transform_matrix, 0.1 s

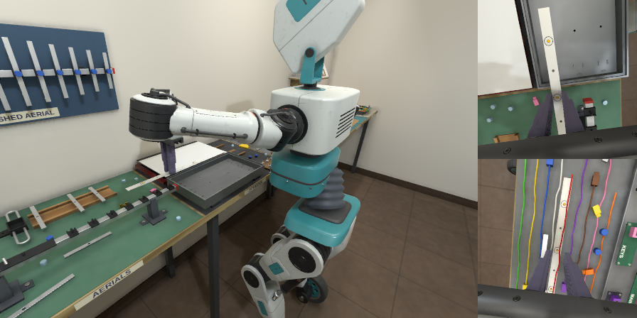R 334 -632 856, 0 0 -100, 100 -1 0, 26. L 421 339 911, 0 1 -100, -100 1 0, 19. Base. Camera -232 754 1306, 56 -71 -42, -78 -63 3
right matrix: 0.010 1.000 -0.002 0.334 1.000 -0.010 0.002 -0.632 0.002 -0.002 -1.000 0.856; gripper: 0.026
left matrix: -0.008 -1.000 0.003 0.421 -1.000 0.008 0.007 0.339 -0.007 -0.003 -1.000 0.911; gripper: 0.019
base: 0.000 0.000 0.000

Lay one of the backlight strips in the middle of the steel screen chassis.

right matrix: 0.010 1.000 -0.001 0.334 1.000 -0.010 0.002 -0.632 0.002 -0.001 -1.000 0.856
left matrix: -0.008 -1.000 0.000 0.406 -1.000 0.008 0.000 0.289 0.000 0.000 -1.000 0.919; gripper: 0.000
